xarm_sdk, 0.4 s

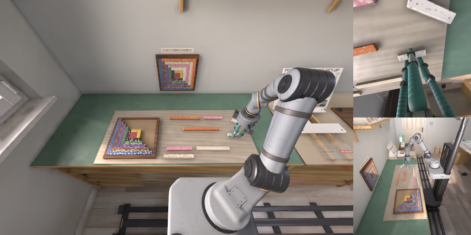R 443 -210 835, -1 1 -100, 52 -85 -1, 32. Base. Head 0 50. Camera 16 169 1520, 64 0 -77, 0 -100 0
arm.set_servo_cartesian([443.3, -209.9, 834.7, -179.4, 0.0, 31.3])
arm.set_gripper_position(215)
base.move(0.0, 0.0, 0.0)
head.move(0.0, 50.5)

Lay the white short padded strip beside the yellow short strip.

arm.set_servo_cartesian([443.4, -208.9, 849.0, -179.4, 0.0, 31.3])
arm.set_gripper_position(164)
